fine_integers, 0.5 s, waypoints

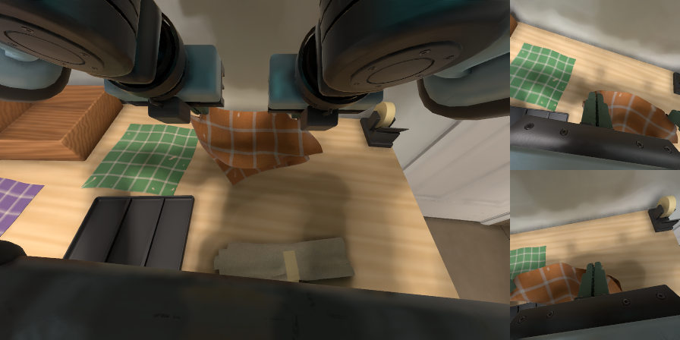R 461 -45 245, 62 3 -78, 6 -100 1, 2. L 453 118 249, 61 2 -80, 5 -100 1, 2. Base. Head 5 55. Camera 207 6 431, 57 5 -82, 9 -100 0
46114,-4510,24487,-29579,-934,-10272,182,45263,11834,24887,-29698,-833,-10027,172,0,0,0,873,9605

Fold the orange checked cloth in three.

46126,-4486,24517,-29579,-934,-10274,0,45264,11834,24892,-29696,-822,-10030,0,8,9,1,868,9600
